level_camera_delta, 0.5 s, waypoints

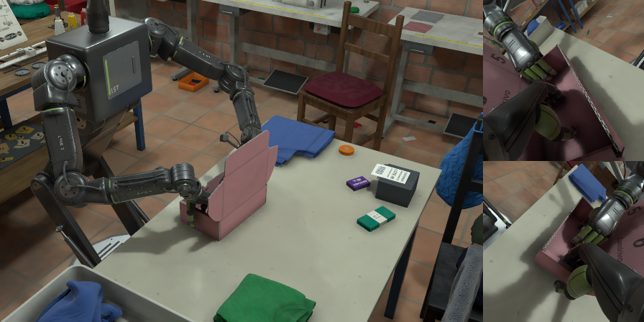R -112 1027 1253, -8 99 -12, 56 14 81, 30, tips 15 24 124, 21 69 125, 4 69 125, -13 70 122, -28 72 110. L -19 1042 1374, 0 100 0, 57 0 82, 59, tips 16 -10 124, 21 -85 125, 4 -83 125, -12 -85 122, -27 -87 110. Base. Camera 1059, 1 54 84, 100 -2 0

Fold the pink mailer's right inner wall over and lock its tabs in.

R504462501500500501515t500493500i500507500m500508500r500507500l500507500 L501470505502500500508t499505500i501496500m500494500r500496500l500497499 B500500500
